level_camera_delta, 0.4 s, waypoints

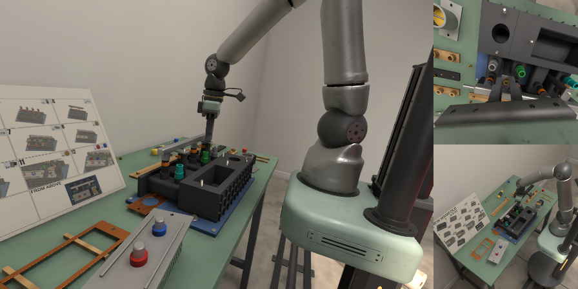R -8 161 691, -1 100 1, -8 0 -100, 15. Base. Camera 311, 3 26 97, 99 -12 0

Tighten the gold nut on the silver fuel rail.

R501499500500402500500 B500500500
